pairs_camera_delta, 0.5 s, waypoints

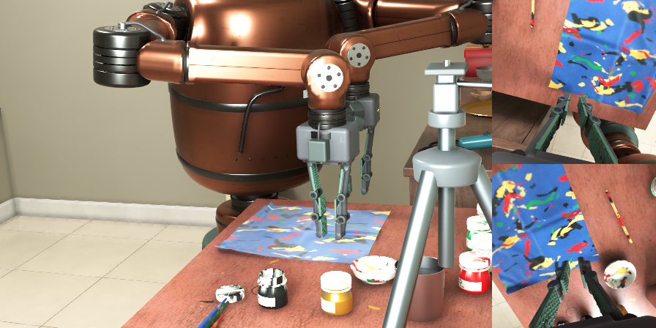R 148 107 1320, 6 96 27, 88 7 -46, 21. L 225 39 1548, 6 96 26, -94 -2 33, 21. Camera 511, -7 -96 -26

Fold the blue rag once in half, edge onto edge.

R: position x=+43 y=+24 z=-24 rotation rx=-1.1 ry=-8.6 rz=-2.6 | L: position x=+48 y=+25 z=-21 rotation rx=-0.1 ry=+0.1 rz=-0.3
